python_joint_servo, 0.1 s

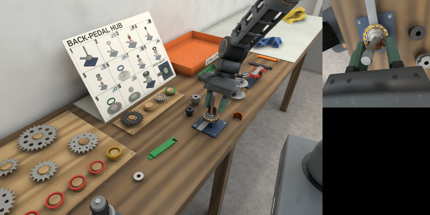R joints 33 26 119 30 48 46, 405 -137 72, 8 40 -91, 98 -20 0, 37. Torso joints 512. Camera 256 519 548, 38 -71 -59, -89 -46 -2
arm.servo_j([0.570, 0.461, 2.076, 0.532, 0.838, 0.799])
arm.gripper.move(0.037)
torso.move(0.512)

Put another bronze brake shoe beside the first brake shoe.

arm.servo_j([0.572, 0.452, 2.077, 0.527, 0.846, 0.804])
